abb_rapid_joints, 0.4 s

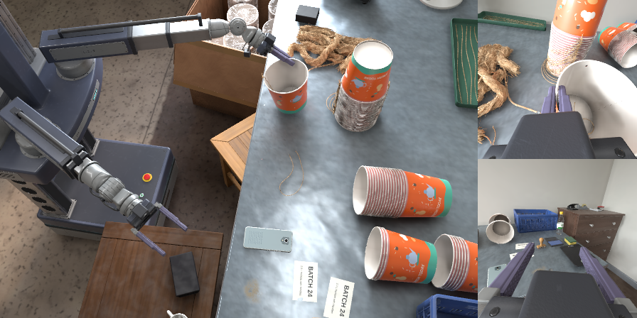R joints 28 3 8 0 -6 0, 622 -475 1016, 88 -47 -10, -47 -88 0, 80. L joints 15 113 120 37 -38 -28, 865 299 923, 86 -16 -49, -4 -97 24, 5. Torso joints 551. Camera 951 -836 2199, -14 47 -87, 98 18 -6
T_ROB_R: MoveAbsJ [28.1,2.6,8.3,0.0,-5.9,0.0], vmax, fine, tool0;
T_ROB_R: g_MoveTo 80.0;
T_ROB_L: MoveAbsJ [15.2,113.1,120.3,37.5,-38.3,-28.1], vmax, fine, tool0;
T_ROB_L: g_MoveTo 4.5;
Set_torso [550.8];

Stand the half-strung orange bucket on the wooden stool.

T_ROB_L: MoveAbsJ [17.1,64.3,71.3,39.2,-39.6,-30.4], vmax, fine, tool0;
T_ROB_L: g_MoveTo 0.0;
